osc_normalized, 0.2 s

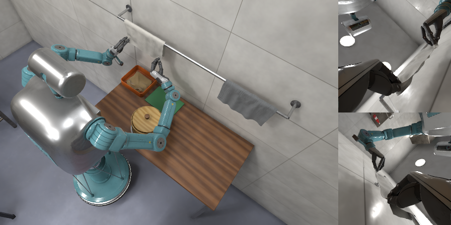R 583 -98 372, 78 54 31, -62 68 40, 0, tips 15 39 125, 22 47 125, 4 47 126. L 579 136 382, 79 -30 53, 61 40 -68, 0, tips 13 -41 124, 22 -48 125, 4 -46 125. Base. Camera -130 -669 1372, 42 27 -87, 62 -78 6

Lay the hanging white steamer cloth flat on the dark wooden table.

[-0.081, -0.005, 0.052, 0.019, -0.004, 0.001, 1.00, 0.000, 0.000, 0.000, 0.000, 0.000, 0.000, 0.000, 0.000, 0.000, -0.080, 0.003, 0.050, 0.000, 0.000, 0.000, 0.99, 0.000, 0.000, 0.000, 0.000, 0.000, 0.000, 0.000, 0.000, 0.000, 0.000, 0.000, 0.000]
